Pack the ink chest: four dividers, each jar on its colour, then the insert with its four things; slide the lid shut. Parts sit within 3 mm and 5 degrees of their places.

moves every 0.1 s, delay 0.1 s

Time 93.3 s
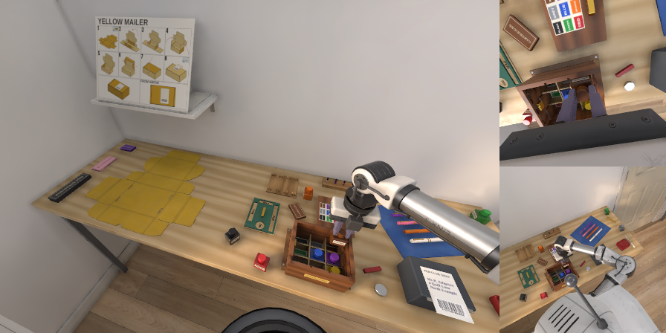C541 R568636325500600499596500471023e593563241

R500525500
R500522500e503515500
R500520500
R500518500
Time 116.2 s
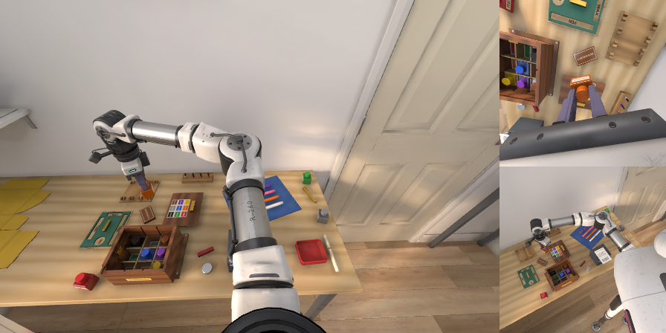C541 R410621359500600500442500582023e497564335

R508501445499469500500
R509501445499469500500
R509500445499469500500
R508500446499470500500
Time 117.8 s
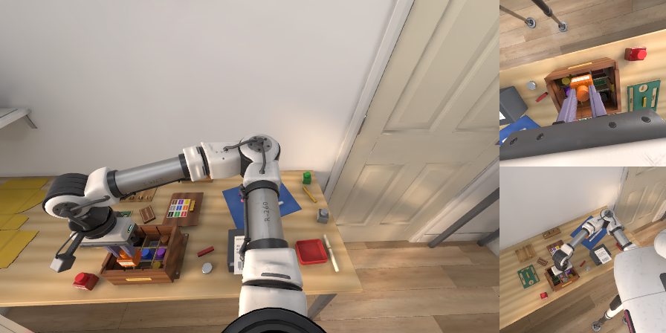C541 R418625309500600500400500496023e503567335

R501523504499500500500
R501529502
R501531500
R500529499
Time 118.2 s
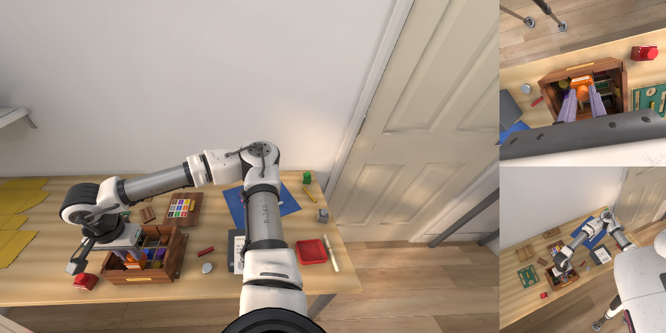C541 R418635310500600499400500497023e504571336

R500526500
R500523500
R500520500
R500518500
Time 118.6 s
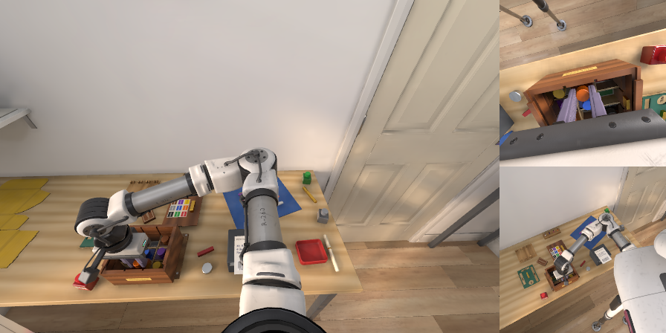C541 R418646310500600499400500497023e503577336

R500514500
R500509500
R500504500
hold
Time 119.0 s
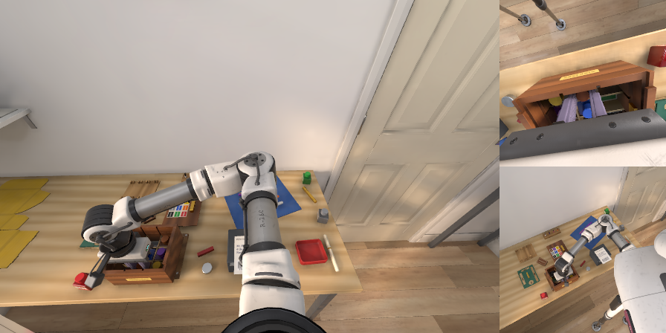C541 R418650310499600499400499497023e503579336

hold
R500500500
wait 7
R500500500500500500510
R500500500500500500504
hold
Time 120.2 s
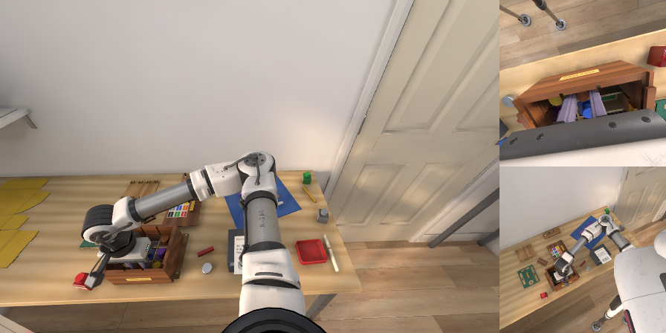C541 R418650310499600499400499497024e503579336

hold
hold
hold
hold
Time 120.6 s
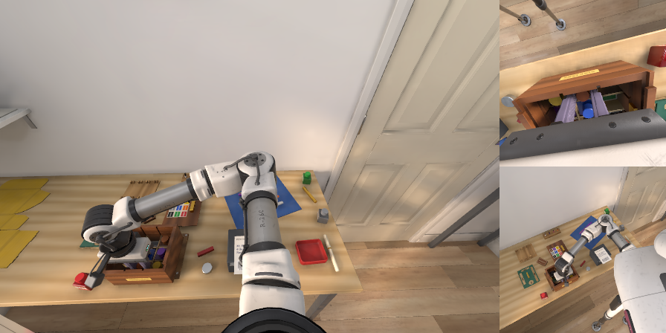C541 R418650310500600499400499497027e503579336

hold
R500495500
R500487500
R500474500
R498464500
R490463498500501500500
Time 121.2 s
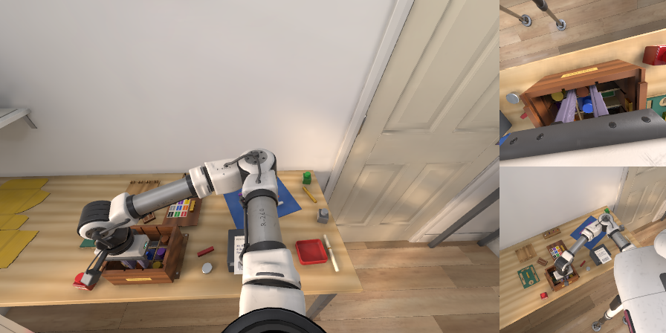C541 R418645310500600499400500497027e503576336

R480469496500502500515
R462479493500504500500
R447488490500505500500
R438496488500506500500
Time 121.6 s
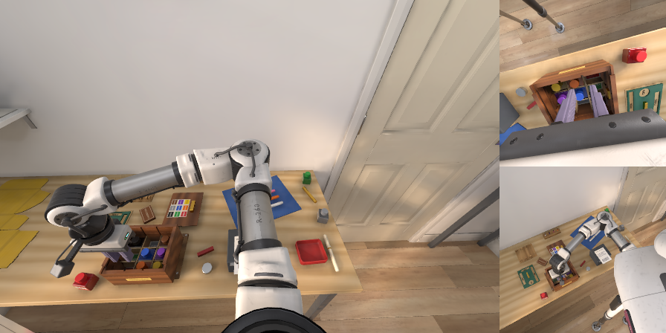C541 R410632308499600499400499500027e496570335

R438501488500506500500
R447507489501505500500
R458512491501504500500
R471518495
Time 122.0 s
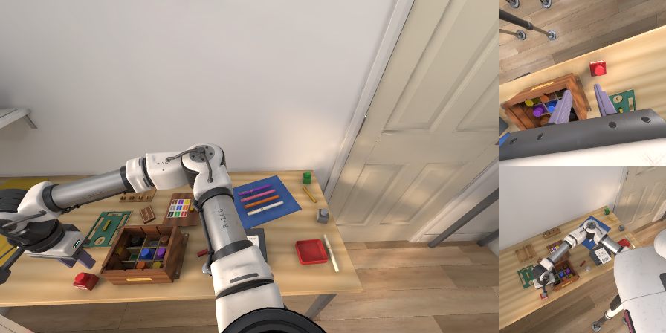C541 R384633303501600500400501508042e468571328

R481522497500502501500
R490521499
R496517499
R499510500
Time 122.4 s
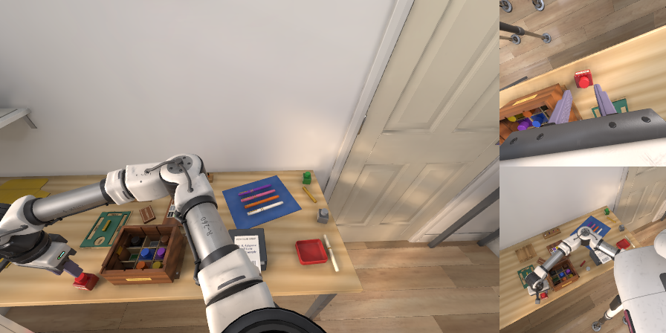C541 R377640302500600500401500510042e463574326

hold
hold
hold
R500506501
R500513502500501500500
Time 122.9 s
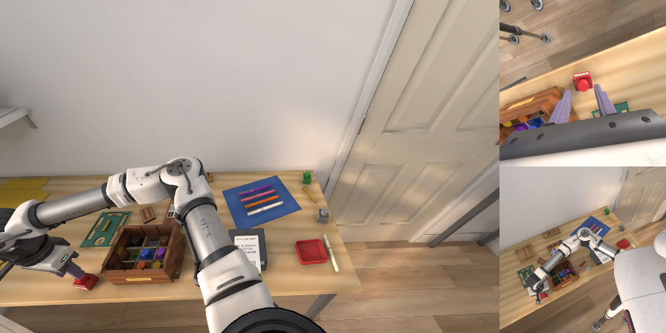C541 R377643302500600500401500510042e463576326

R500520502
R500521501
R500518500
R500512500
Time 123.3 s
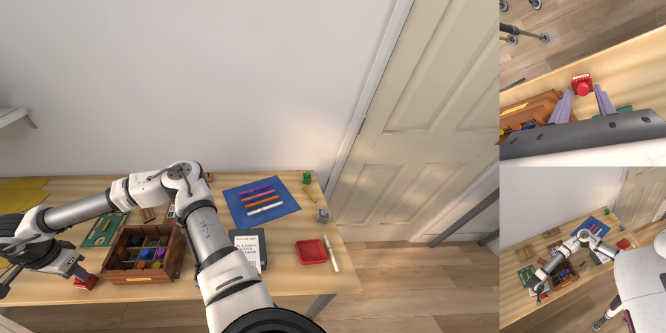C541 R377650303500600500401500511042e462580326

R500506500
hold
hold
R500500500500501500460
R500500500500501500460
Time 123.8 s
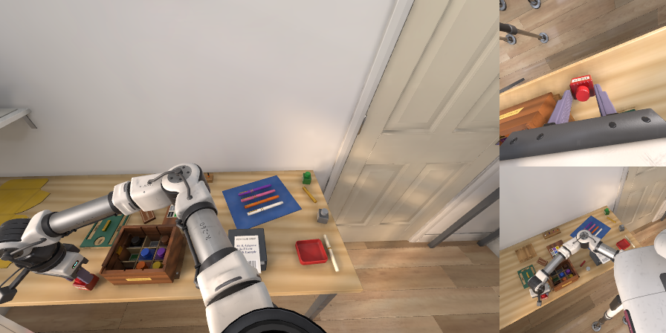C541 R377653303500600500401500511042e462581326

R500500500500500500460
R500500500500500500465
hold
hold
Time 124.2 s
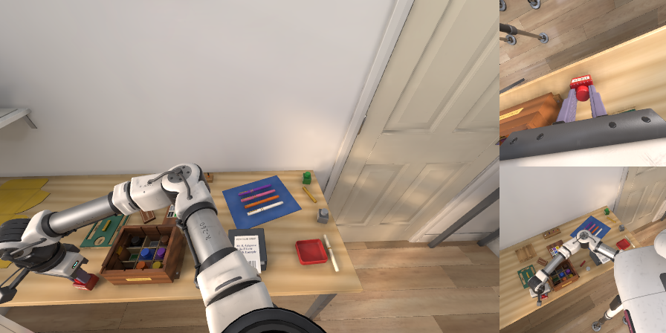C541 R377653303500600500401500512023e462581326

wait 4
R500494500
R500486500
R500472500
R501460500
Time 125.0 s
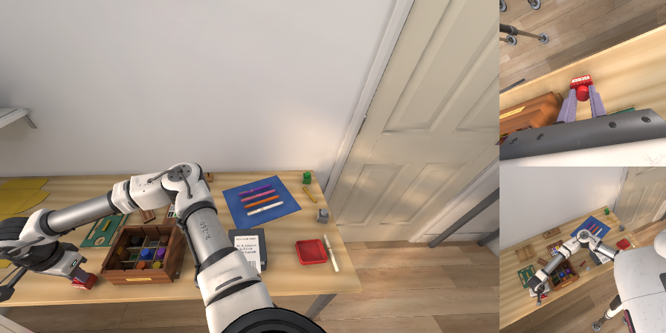C541 R377649303500600500401500512023e463578326

R504448501
R510444502500499500500
R522451505500497500500
R534464508500494499500e531485511
